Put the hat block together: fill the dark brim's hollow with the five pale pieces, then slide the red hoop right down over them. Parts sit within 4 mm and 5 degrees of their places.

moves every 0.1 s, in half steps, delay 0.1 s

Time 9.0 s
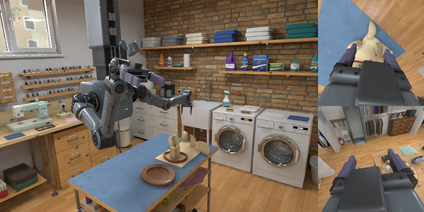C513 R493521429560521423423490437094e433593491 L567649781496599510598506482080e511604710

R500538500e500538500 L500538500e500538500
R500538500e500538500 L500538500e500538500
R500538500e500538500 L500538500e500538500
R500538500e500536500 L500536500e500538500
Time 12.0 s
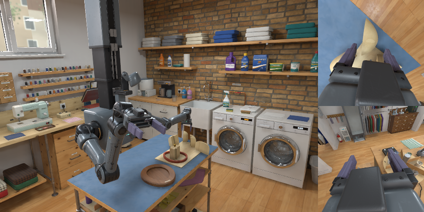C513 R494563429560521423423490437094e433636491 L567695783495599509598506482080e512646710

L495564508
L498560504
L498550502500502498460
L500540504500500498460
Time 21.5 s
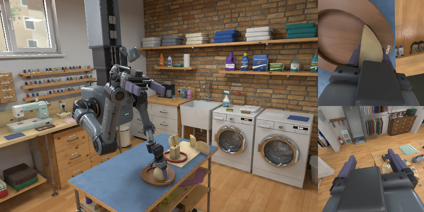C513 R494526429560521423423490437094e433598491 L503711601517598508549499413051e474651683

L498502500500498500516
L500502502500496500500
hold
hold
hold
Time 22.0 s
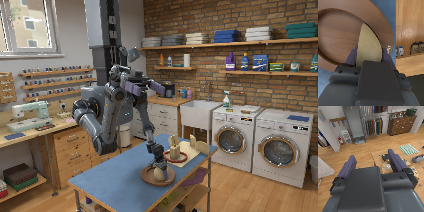C513 R493526429560521423423490437094e433598491 L503711601517598508551499414067e473651683

hold
hold
L500452500
L500406500498500498500
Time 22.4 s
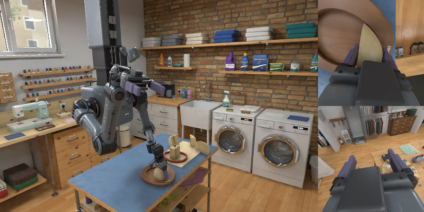C513 R493526429560521423423490437094e433598491 L502707601517598508551499414067e476650684

L508396501489504489500
L516410507479510484500
L535440537485522487500
L557470564496534494500
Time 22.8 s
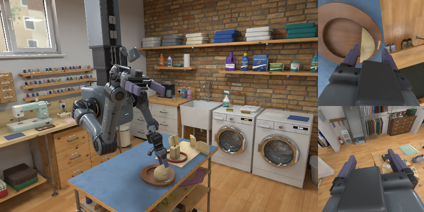C513 R494526429560521423423490437094e433598491 L507689605526597496543485411067e481644694

L568488577504538498500
L566498581510538499517
L570500585512538499500
L572500590514538499500
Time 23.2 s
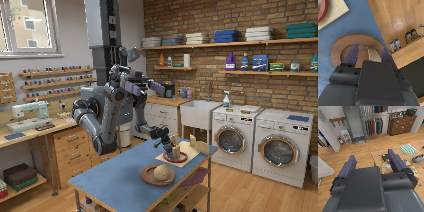C513 R493526429560521423423490437094e433598491 L522687622524597493515489402067e450649689

L567502591514540499500
L567502595514540497500
L563502595514540497500
L561500595514540495500
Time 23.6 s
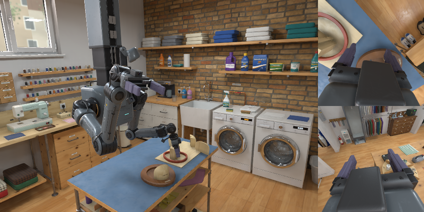C513 R493526429560521423423490437094e433598491 L537687641524597495485499401084e441654667

L561500597514540495500
L557502598516540495500
L555500600516540495500
L553500600516540497500
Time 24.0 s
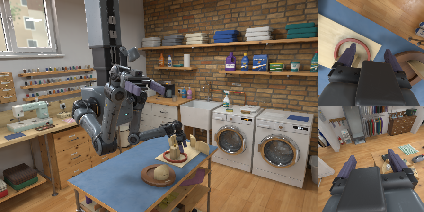C513 R493526429560521423423490437094e433598491 L550687662526597497455509411084e450657652

L551500602518540499500
L548500604518538501500
L544500604518538503500
L542500603516540503500
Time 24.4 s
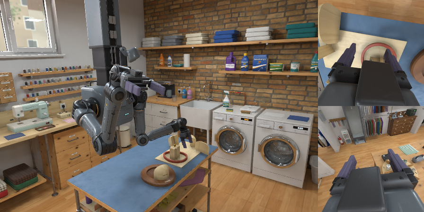C513 R493526429560521423423490437094e433598491 L561687684525597501431519430084e466657651

L538500605514540505500
L536500605514540507500
L534500605511540509500
L532500605509540513500
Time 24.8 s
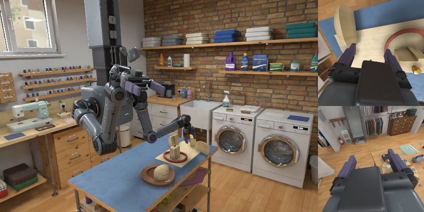C513 R493526429560521423423490437094e433598491 L569687707520598503412520456084e483654659

L528500604507540515500
L526500606505540514500
L524502602503538516500
L523504600501538516500
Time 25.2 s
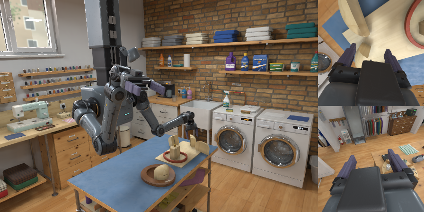C513 R493526429560521423423490437094e433598491 L576688730509600502401509486084e498645676

L519512590499534514500
L516518575499528512500
L509516545499516508500
L503506514500506502500
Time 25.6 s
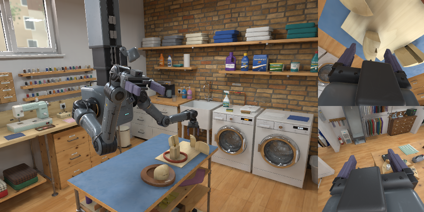C513 R494526429560521423423490437094e433598491 L580690746500600500400500507084e508632692

hold
L498502498
hold
hold
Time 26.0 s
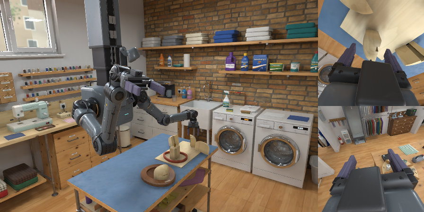C513 R493526429560521423423490437094e433598491 L580691746500600500400500507084e508632692

hold
hold
L500500502
hold
hold
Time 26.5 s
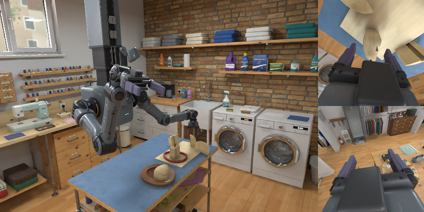C513 R493526429560521423423490437094e433598491 L580691746500600500400500507084e508632692

hold
L500538500
L500574500
L498584500
L502574500500498498460
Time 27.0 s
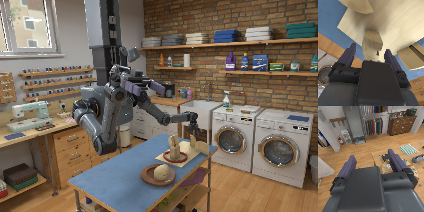C513 R493526429560521423423490437094e433598491 L579701746500600500400500507084e509629694

L504560500500498498460
L502546500500500500460
L500524502
L500506502502500500460
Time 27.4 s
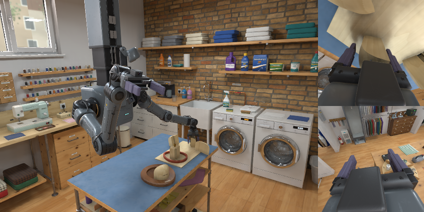C513 R493526429560521423423490437094e433598491 L580713746500600499400500507076e513622697

L498500500502500500460
L498502498500500500490
L500502500500500500490
L500500500500500500490
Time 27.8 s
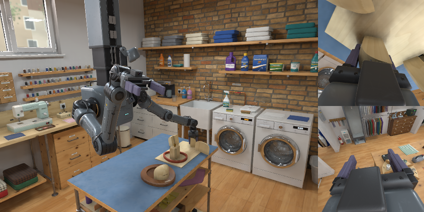C513 R493526429560521423423490437094e433598491 L580714746500600500400500507060e513623697

hold
hold
hold
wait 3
R500496500 L500496500e500500494
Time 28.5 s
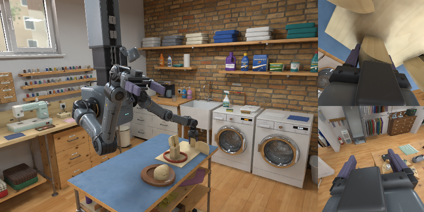C513 R493526429560521423423490437094e433598491 L580714746500600500400500507060e513623697

R500482500e500482500 L500482500e500488494
R500466500e502466500 L502464500e498472496
R500456500e502456500 L502452502e496466498
R502456500e502456500 L500452502e494466498
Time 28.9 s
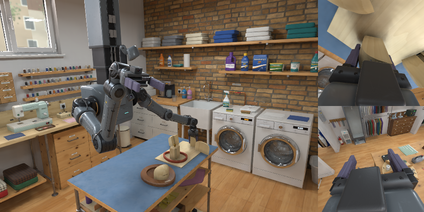C513 R493520429560521423423490437094e433592490 L580708746500600500400500507060e512618696

R500462500e500462500 L500460500e498462500
R500476500e498474502 L500474500e506458502
hold
hold
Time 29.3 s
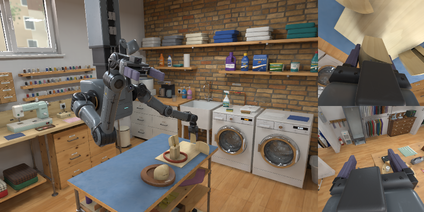C513 R493513428560521423423490437094e433586491 L579701746500600500400500507060e513611696

hold
hold
hold
L502466496500498498500
